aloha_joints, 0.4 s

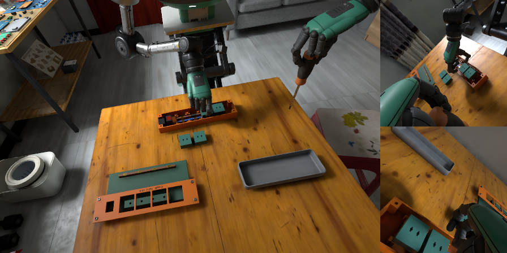R joints 0 18 -43 127 -18 -81 43, 354 -40 727, 0 0 -100, 100 4 0, 32, tips 16 14 109, 16 79 109, 6 44 74, -10 41 66, -22 39 59. L joints 120 71 -116 106 132 -65 -75, 440 224 928, 4 -4 -100, 12 99 -3, 24, tips 14 -27 124, 23 -65 125, 6 -67 126, -10 -43 56, -21 -38 54. Torso joints 218. Base. Camera 856 -111 1237, -64 1 -77, 13 99 -10
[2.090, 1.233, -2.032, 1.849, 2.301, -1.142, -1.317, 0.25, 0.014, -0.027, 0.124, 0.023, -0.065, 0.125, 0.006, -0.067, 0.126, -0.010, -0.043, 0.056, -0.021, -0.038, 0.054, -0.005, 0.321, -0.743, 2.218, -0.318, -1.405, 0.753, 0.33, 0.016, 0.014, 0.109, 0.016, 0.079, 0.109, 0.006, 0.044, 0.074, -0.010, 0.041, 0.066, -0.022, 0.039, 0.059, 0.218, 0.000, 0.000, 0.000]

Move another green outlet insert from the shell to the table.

[2.090, 1.233, -2.032, 1.850, 2.301, -1.142, -1.316, 0.10, 0.017, -0.054, 0.115, 0.022, -0.054, 0.121, 0.006, -0.052, 0.120, -0.011, -0.043, 0.055, -0.020, -0.038, 0.054, -0.015, 0.325, -0.744, 2.178, -0.325, -1.360, 0.770, 0.33, 0.016, 0.015, 0.109, 0.015, 0.079, 0.109, 0.006, 0.043, 0.074, -0.010, 0.041, 0.066, -0.021, 0.039, 0.059, 0.218, 0.000, 0.000, 0.000]
